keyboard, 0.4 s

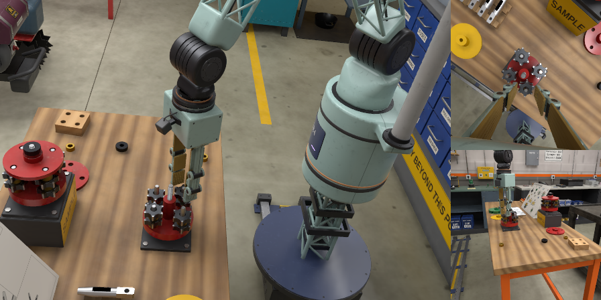R 7 799 838, 0 100 0, -53 0 85, 51. Camera 924, 8 63 77, 99 -13 0

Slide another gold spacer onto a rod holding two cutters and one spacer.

> d10 r23 w48 q4 x11
